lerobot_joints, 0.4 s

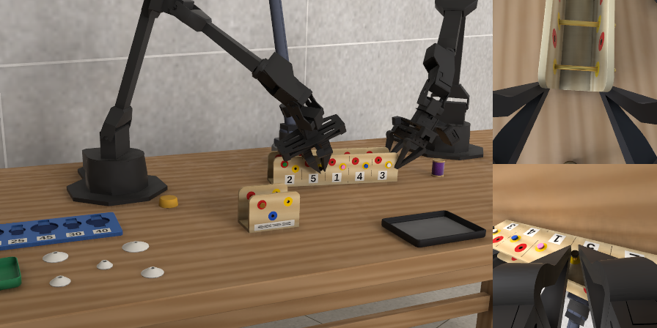R joints 56 18 108 43 48 -143, 218 -47 48, -30 47 -83, -22 -88 -42, 9. L joints 50 2 132 43 35 93, 222 156 41, -10 -48 -87, -97 23 -1, 60. Camera 1323 -754 404, -87 41 -26, 43 91 1
{"right_j1.pos": 56.3, "right_j2.pos": 18.4, "right_j3.pos": 107.6, "right_j4.pos": 43.3, "right_j5.pos": 47.9, "right_j6.pos": -143.0, "right_grip.pos": 13, "left_j1.pos": 49.7, "left_j2.pos": 1.5, "left_j3.pos": 132.3, "left_j4.pos": 42.7, "left_j5.pos": 35.1, "left_j6.pos": 92.6, "left_grip.pos": 91}

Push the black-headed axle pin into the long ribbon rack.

{"right_j1.pos": 57.3, "right_j2.pos": 17.9, "right_j3.pos": 108.4, "right_j4.pos": 43.6, "right_j5.pos": 46.8, "right_j6.pos": -142.4, "right_grip.pos": 0, "left_j1.pos": 49.7, "left_j2.pos": 1.5, "left_j3.pos": 132.3, "left_j4.pos": 42.7, "left_j5.pos": 35.1, "left_j6.pos": 92.6, "left_grip.pos": 75}
